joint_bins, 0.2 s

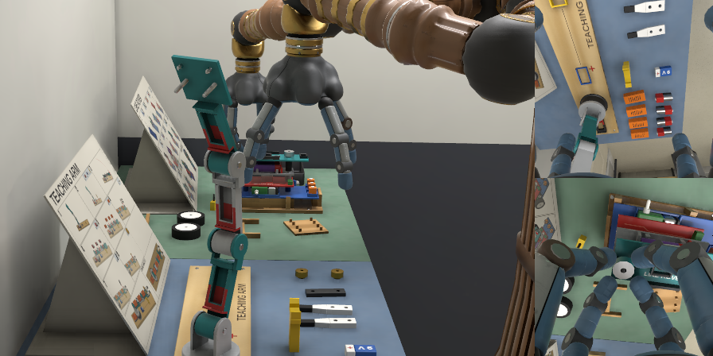R joints -42 90 101 115 -85 -80 139, 597 -350 154, 0 0 -100, -84 54 0, 29, tips 0 -25 179, 25 0 179, 0 24 179, -24 0 179. L joints 75 88 -81 135 95 -97 99, 480 333 287, 0 0 -100, -78 -63 0, 195, tips 0 110 179, 110 0 179, 0 -110 179, -110 0 179. Torso joints 394. Base. Camera 506 1751 652, 2 -96 -27, -100 -2 2

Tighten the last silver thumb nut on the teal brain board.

128 125 127 128 130 124 53 38 128 128 128 128 128 128 128 128 128 128 128 128 128 128 128 128 128 128 128 255 128 128 128 128 128 128 128 128 128 128 128 128 128 128 128 128
